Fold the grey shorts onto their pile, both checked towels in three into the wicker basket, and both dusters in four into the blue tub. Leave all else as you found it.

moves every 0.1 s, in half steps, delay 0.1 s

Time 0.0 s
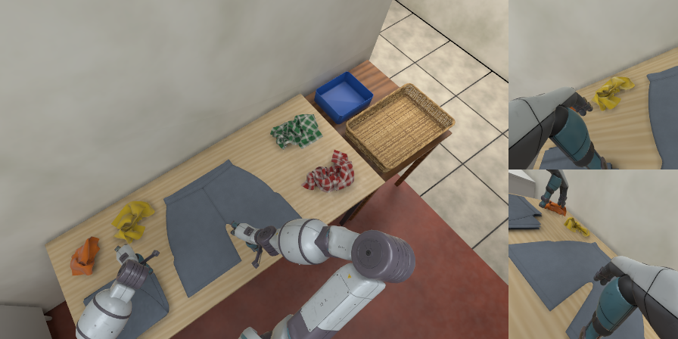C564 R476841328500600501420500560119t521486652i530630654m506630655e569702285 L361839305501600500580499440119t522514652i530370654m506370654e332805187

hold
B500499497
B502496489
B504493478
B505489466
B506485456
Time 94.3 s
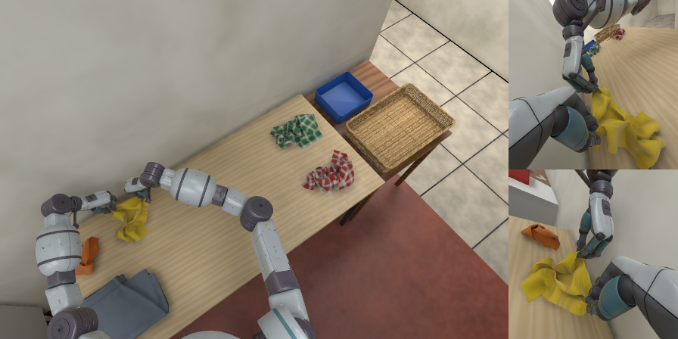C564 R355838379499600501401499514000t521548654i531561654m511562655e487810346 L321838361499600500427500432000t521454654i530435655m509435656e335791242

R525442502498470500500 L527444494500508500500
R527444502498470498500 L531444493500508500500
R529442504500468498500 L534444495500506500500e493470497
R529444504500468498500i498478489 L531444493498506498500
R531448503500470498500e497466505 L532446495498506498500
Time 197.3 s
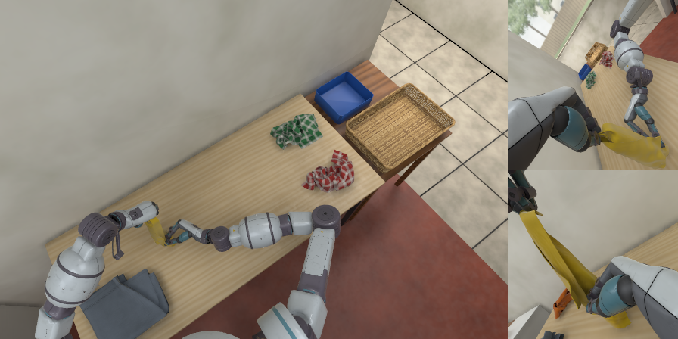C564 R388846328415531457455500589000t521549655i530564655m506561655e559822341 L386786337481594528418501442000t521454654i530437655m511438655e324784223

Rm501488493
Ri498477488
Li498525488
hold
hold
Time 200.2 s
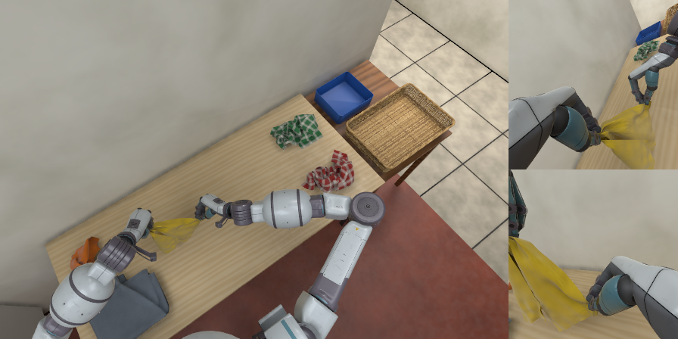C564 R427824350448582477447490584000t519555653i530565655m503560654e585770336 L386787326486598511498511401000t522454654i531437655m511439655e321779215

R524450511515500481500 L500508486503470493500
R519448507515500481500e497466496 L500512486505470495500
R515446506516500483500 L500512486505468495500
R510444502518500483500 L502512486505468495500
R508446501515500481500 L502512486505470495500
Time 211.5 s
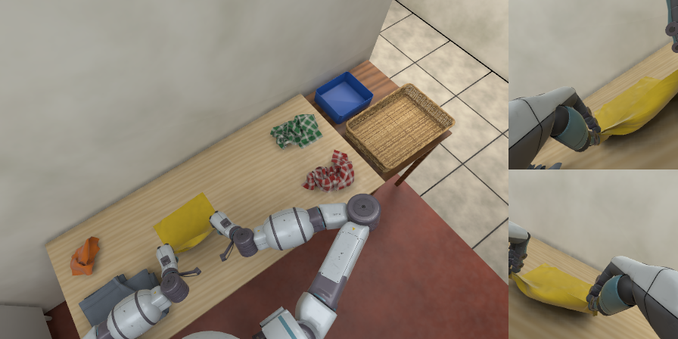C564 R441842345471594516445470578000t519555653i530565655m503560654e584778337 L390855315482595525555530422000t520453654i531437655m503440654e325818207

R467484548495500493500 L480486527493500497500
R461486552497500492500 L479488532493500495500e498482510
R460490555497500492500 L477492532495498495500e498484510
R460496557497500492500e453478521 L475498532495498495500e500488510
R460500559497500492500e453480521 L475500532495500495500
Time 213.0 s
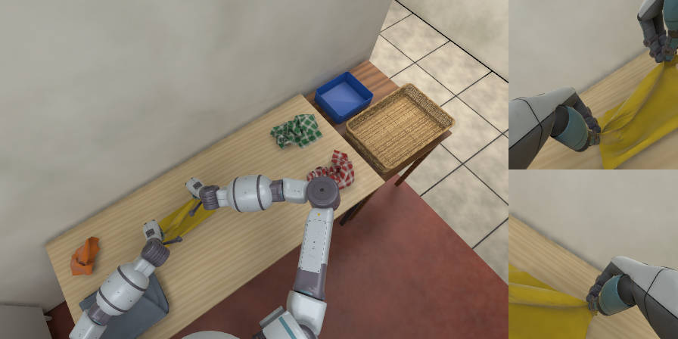C564 R415851384491600504440491580000t519555653i530565655m503560654e548771352 L374859337494600507560509420000t520453654i531437655m503440654e326814217

R484558525497498490500e457514509 L487532518495498495500
R487560518495496491500e463522508 L486532516493496495500
R492552513497498492500e471520506 L490528512493496495500
R496532511499498496500e480508503 L492512511495498497500e503498508
R498518502 L498508502
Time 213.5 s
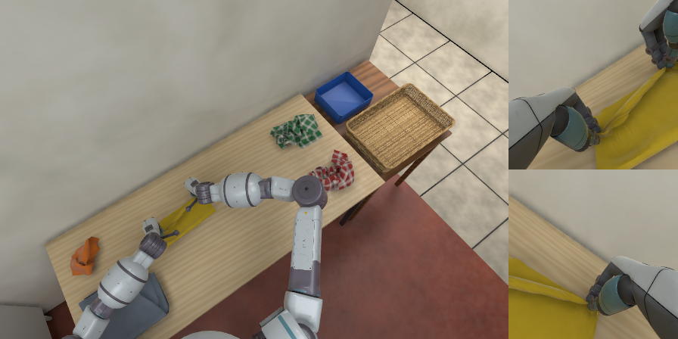C564 R411866390499600500438499579000t519555653i530565655m503560654e537775354 L370868342499600501562501421000t520453654i531437655m503440654e328817220

R498502500500500500500
hold
L498500502
R500500502
hold
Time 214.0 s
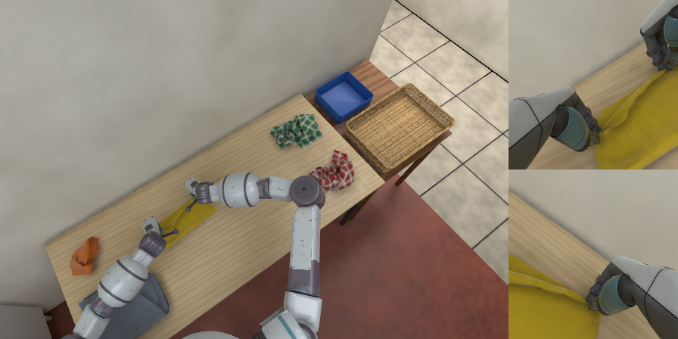C564 R410869390500600500438500579000t519555653i530565655m503560654e536775354 L370869342500600500562500421000t520453654i531437655m503440654e329816220

hold
hold
L498500500
R498500502t505527488i499483492m503494496 L496502503t504470487i498517492m503505496
Rt503502497i500501498m502509499 L495502505t502494496i499494500m502488500
R496500503t502482500i500515500m501516500 L495502507t501515499i500480500m501478500
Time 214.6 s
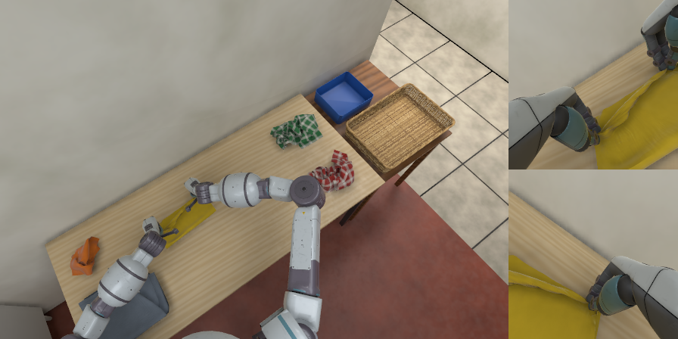C564 R410868391500600500438500579000t519555653i530565655m504560654e536775354 L370869342500600500562500421000t520453654i530436655m504440654e329816220

R497500505t503480501i500518501m501517500 L495500507t502521500i501476500m501475501
R497500505t502476501i499517500m501517501 L495500507t501522501i500480499m501482500
R496500503t500488500i500507500m501509501 L495500507t500509500i500492499m501493499
R496500503t499496500i500501500 L495500507t500502500m500499500
R496500503 L495500507i500501500
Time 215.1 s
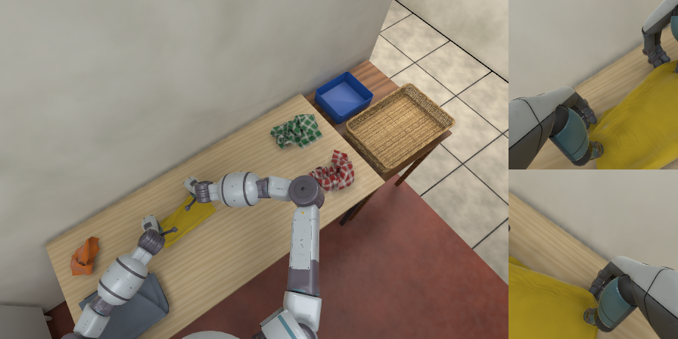C564 R410868392500600500438500579033t522531653i530585654m506584654e535775354 L369869344500600500562500421042t521473653i530411654m506412654e329816221

R497500505 L495500507
Rt500501500 L495500507
R498498502 L495500505
R496498503 L497502505
L497500505
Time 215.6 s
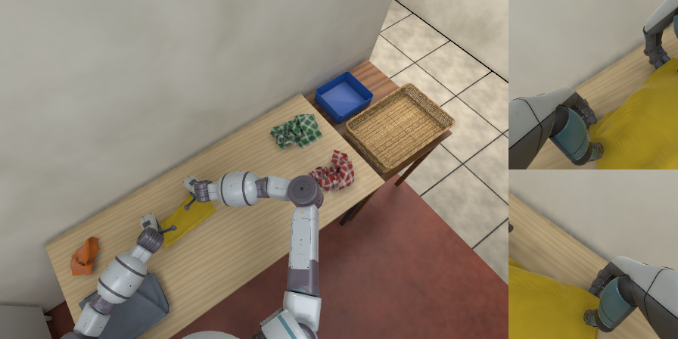C564 R409868392500600500438500579032t521532653i530584655m506584655e534775354 L367869346500600500562500421041t521473653i530412654m506412655e329816222

hold
hold
hold
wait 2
L502502500
hold
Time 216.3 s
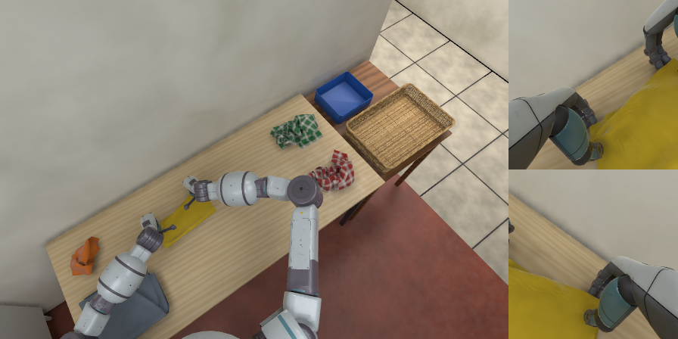C564 R408868393500600500438500579032t521532653i530584655m506584655e533775354 L367869346500600500562500421041t521473653i530412654m506412655e330816222

hold
hold
R496488503 L495500505
R495476505 L491500509502500500500
R495470505500498500500 L488500514502500502500
R496472503500494500500 L486502516503500504500e501494508
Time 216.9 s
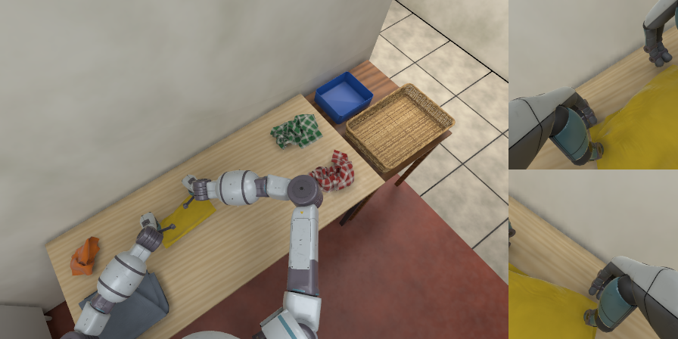C564 R408865393500600500438500578032t521532653i530584655m506584655e533775354 L366869348500600501562501421041t521473653i530412654m506412655e330816223

R498474502500490500500 L487502520505500503500
R500478502500488500500e508486499 L485500521
R502480502500486500500e510484498 L487502518e503498508
R502482502500486500500 L484500517
R501480504500486502500 L483496519t500499500
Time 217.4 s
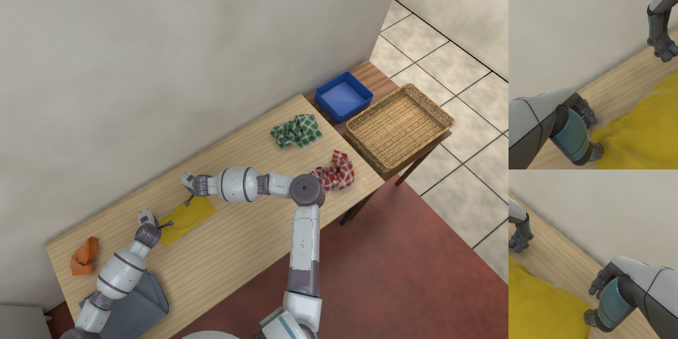C564 R408859394500600500430500572032t521532653i530584655m506584655e535772354 L362869353498600502562503421041t521473653i530412654m506412655e330816225

R504496501498488500500 L486508516
R502494502498488500500 L487500518
R502496502500490500500 L488500514
L493500507
Lt500499500
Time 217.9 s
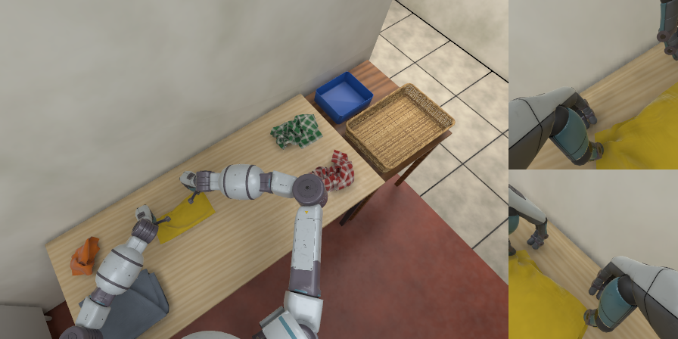C564 R408857394500600500423500564032t521532653i530584655m506584655e537770354 L358870357498600502562503421041t521473653i530412654m506412655e332815227

hold
hold
R502498502500494500500t500499500i500501500m500501500 L498486498500506500500t500502500i500498500m500498499
R505492503500488500500t500495500i500505500m500505500 L493470497498514498500t500506500i500495500m500494499
R509486503500480500500t500492500i500508500m500508500 L491456495495522497500t500509500i500491500m500491500
R510484502500476500500t500490500i500510500m500510500 L491452493495528497500t500511500i500490500m500490500e481466483
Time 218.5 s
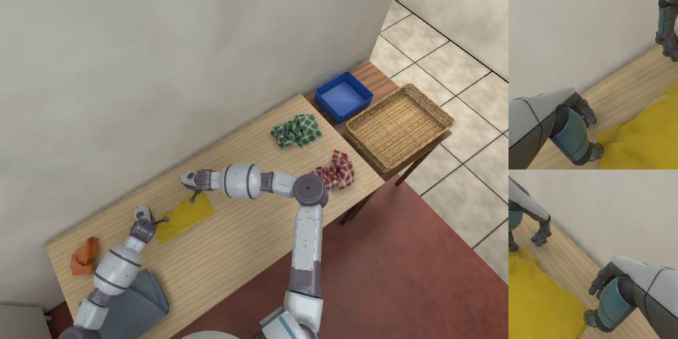C564 R409856395500600500421500561035t521531653i530586655m506586655e538770353 L358867357499600502558502418045t521474653i530410654m506409654e331814226

R511484504500472500500t500489500i500510500m500510500e514496498 L495458491498532498500t500509500i500491500m500491500e480468477
R511486504500468500500t500489500i500510500m500510500e514498498 L500466486500534498500m500495500e482476472
R511488504498468500500e512506498 L503470479500536498500e483482468
R512490502498468500500e512514498 L507474477500538500500e483484466
R512490502500468500500 L510478474500538500500e483484466
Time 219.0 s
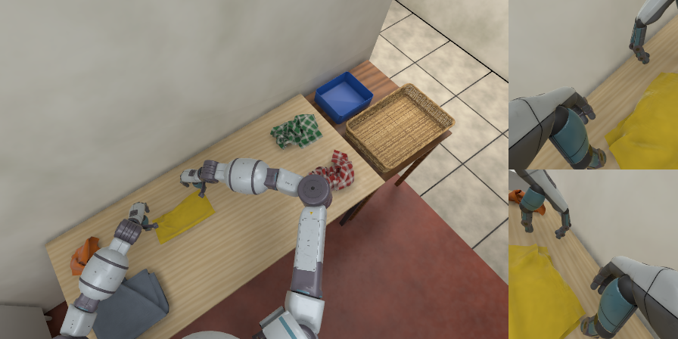C564 R412852395500600500407500538066t521515653i530601655m506601655e542770353 L357856353500600500532500405068t521486653i530398654m506398654e326807220

R512494500500468500500 L514480472500536498500
R510494500500468500500 L514482470500536498500
R512494498500468500500 L516486471500536498500
R512494498498468500500 L514490472498536498500
R512496498498470500500 L512492474498536498500
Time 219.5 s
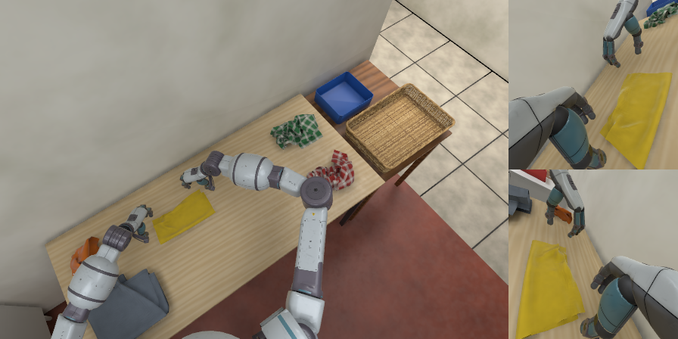C564 R415850395500600500400500509068t521514653i530602655m506602655e544776353 L361851346500600501498501400068t521486653i530398654m506398654e322804212

R510498498500470500500e492510501 L513496476500536498500
R510498497500468500500 L513498476500536498500
R508496497500468500500 L513498478500538500500
R509502495500468498500 L513500478498538500500
R509502495500468498500 L511498478498536498500
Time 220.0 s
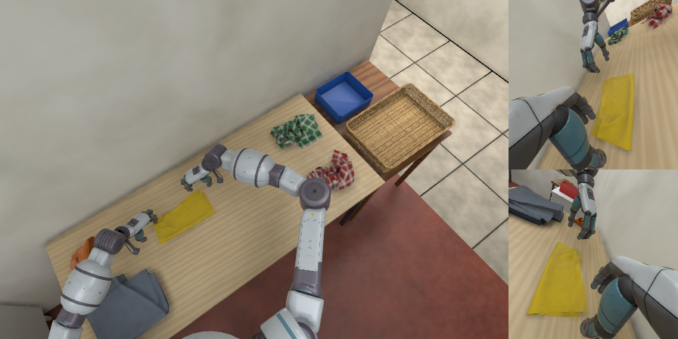C564 R417849394499600500402499480068t521514653i530602655m506602655e542780353 L364850339500600501465501407068t521486653i530398654m506398654e321803208

R509500495500468500500 L513498478498536498500e498498498
R509500495500470500500e479506505 L513500478498536498500
R509500493500470498500e478502503 L513498478500536500500
R507498493500470498500e480502501 L513496480500534500500
R507502493498474498500e482506501 L511500480498532500500
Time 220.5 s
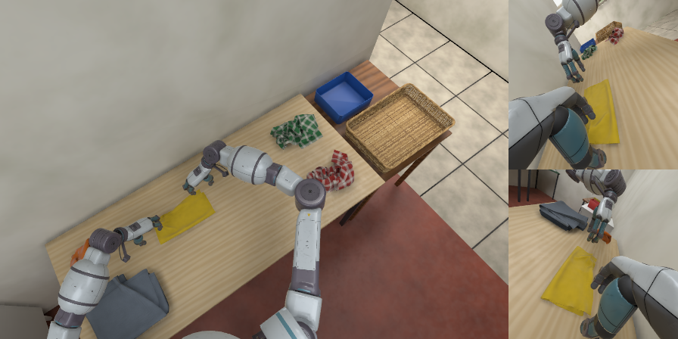C564 R420849393499600500412500453068t521514653i530602655m506602655e538783354 L368849334500600501435500424068t521486653i530398654m506398654e321804207

R505500495498478500500e486504500 L510502486498524498500
R503500495500484500500 L509500491498518498500
R502500498 L505498495
R502502498500498498500
L500502498500500500500
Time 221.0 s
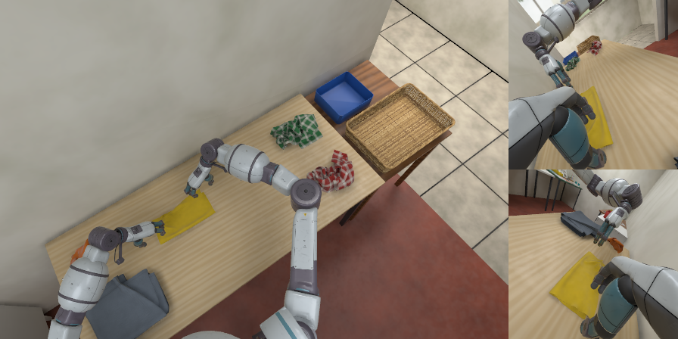C564 R421849391499600500421499438068t521514653i530602655m506602655e534784354 L370849330500600500421500438068t521486653i530398654m506398654e321805209

hold
hold
R506500485500502500500 L495500519500502500500
R513500466500504500500 L488500538500504500500
R516504445500508500500 L486502557498506500500
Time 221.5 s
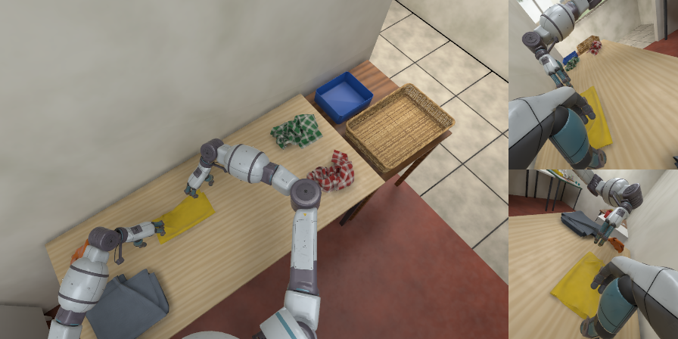C564 R421849390500600500421500438068t521514653i530602655m506602655e535784354 L369849331500600500421500439068t521486653i530398654m506398654e322805210

R516506433500508500500e551492492 L488504569498508502500
R512508431500508500500e543490493 L493506572500510502500
R503506437500510500500e537492492 L496506567500510502500
R490510445498510500500e519498495 L507508558500508502500
R479510455498506500500 L518508550502506502500
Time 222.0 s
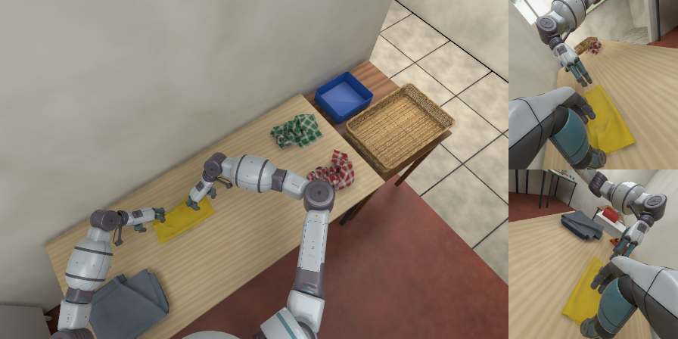C564 R425851374501600501417501445068t521514653i530602655m506602655e547782352 L367851348500600499416500445068t521486653i530398654m506398654e329806228

R467516458 L531516544500504502500
R457516458500500500500 L541518544
R449518457e465502507 L548518547e527500544
R447520456e457502509 L552522547
R449524457e458506506 L552524547
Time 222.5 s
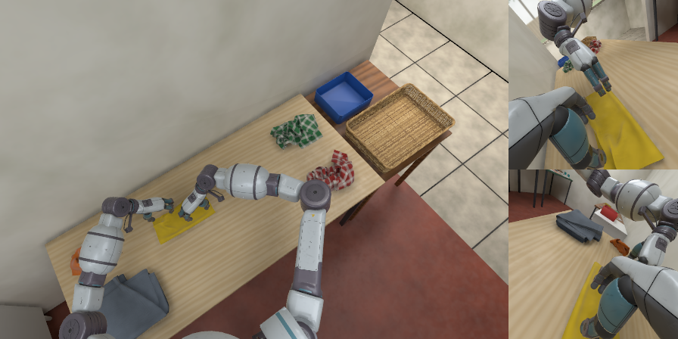C564 R415855362501600500415501447068t521514653i530602655m506602655e542783353 L376854360500600499415499448068t521486653i530398654m506398654e337806241

R452528461e460510504 L549530541
R461534470e466512503 L544534534
R468540477 L536542525
R478540487 L522540515
R485532492 L516532510
